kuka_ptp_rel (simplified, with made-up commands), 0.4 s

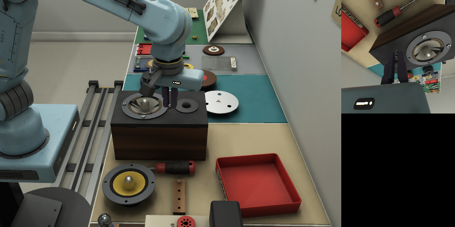R joints 29 22 17 90 -30 82 -111, 538 -144 183, 0 0 -100, -98 22 0, 7. Torso joints 381. Base. Camera 570 -805 641, -3 80 -60, 100 4 -1

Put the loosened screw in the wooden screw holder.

PTP_REL {A1 -2.28, A2 4.54, A3 -10.70, A4 -8.19, A5 2.68, A6 3.80, A7 35.52}
GRIP(4.7)
